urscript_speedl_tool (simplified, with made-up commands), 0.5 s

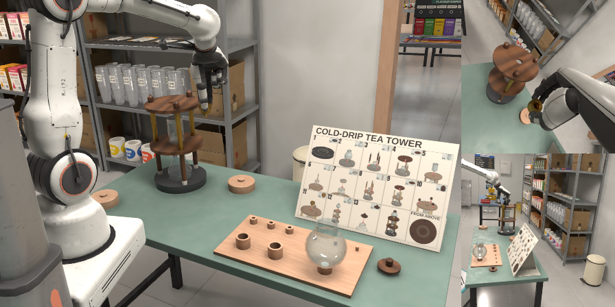R -101 376 1301, 1 100 -1, 1 1 100, 30, tips 21 40 176, 34 91 178, 9 92 178, -14 60 80, -31 59 72. Camera 731, -2 39 92, 100 5 0

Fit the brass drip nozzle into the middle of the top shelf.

speedl(in_tool([0.137, 0.182, -0.069, -0.01, 0.00, 0.14]), a=5)
rq_move(226)
set_thumb([0.000, 0.000, 0.000])
set_index([0.000, 0.000, 0.000])
set_middle([0.000, 0.000, 0.000])
set_ring([0.000, 0.000, 0.000])
set_little([0.000, 0.000, 0.000])
